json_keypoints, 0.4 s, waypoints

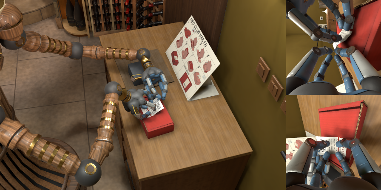R 737 45 891, 61 19 -77, -73 51 -45, 37, tips 0 -30 179, 27 -2 177, -2 27 177, -30 0 179. L 802 99 916, 29 -94 -20, -73 -8 -68, 17, tips 0 19 180, 17 0 179, 0 -18 179, -18 0 179. Base. Camera 662 -1065 2329, 3 64 -77, 100 -4 0
{"right": {"points": [663.2, 22.5, 983.0, 757.4, 30.9, 903.8, 715.6, 60.1, 877.8], "thumb": [0.0, -29.9, 179.3], "index": [26.7, -2.3, 177.3], "middle": [-2.5, 26.9, 177.2], "ring": [-29.7, -0.3, 178.7]}, "left": {"points": [767.9, 211.3, 940.2, 788.6, 97.5, 903.3, 815.6, 100.2, 928.4], "thumb": [0.0, 18.9, 179.6], "index": [17.3, 0.2, 178.8], "middle": [0.2, -17.7, 179.0], "ring": [-17.5, -0.2, 179.4]}, "base": [0.0, 0.0, 0.000]}

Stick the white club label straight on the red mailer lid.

{"right": {"points": [662.9, 22.8, 978.6, 760.8, 28.5, 901.7, 711.3, 63.0, 871.0], "thumb": [0.0, -29.6, 178.6], "index": [37.0, 6.3, 181.4], "middle": [5.7, 37.1, 181.2], "ring": [-30.0, -0.3, 178.8]}, "left": {"points": [776.3, 214.3, 939.8, 802.2, 101.2, 906.9, 820.4, 103.2, 923.9], "thumb": [0.0, 16.1, 178.7], "index": [17.6, 0.2, 179.0], "middle": [0.4, -17.8, 179.0], "ring": [-17.6, -0.3, 179.4]}, "base": [0.1, 0.3, -0.001]}
